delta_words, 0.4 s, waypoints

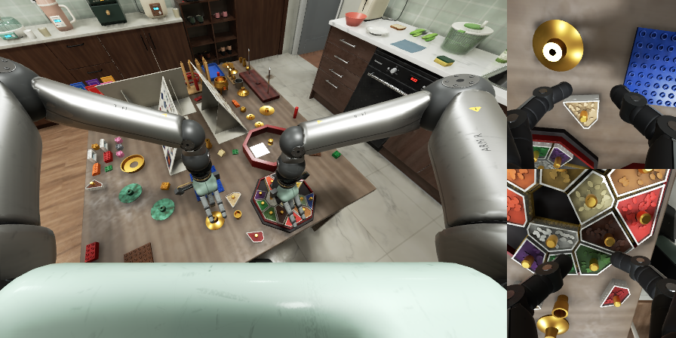R 106 609 264, 2 100 -2, 55 -3 -83, 36, tips 0 -28 145, 23 98 133, 0 26 146, -23 103 129. L -172 607 280, -5 100 -5, -46 2 89, 36, tips 0 28 145, 23 -98 133, 0 -26 147, -23 -103 129. Base. Head 0 56. Camera 720, 0 83 56, 100 0 0

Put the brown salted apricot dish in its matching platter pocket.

R left 61 down 1 near 69 cw 39 open 1t500500500i500503497m500500500r500500500 L left 118 away 21 tipnear 1 cw 14 tipleft 1 open 1t500500500i500497497m500500500r500500500 B500500500 E501499
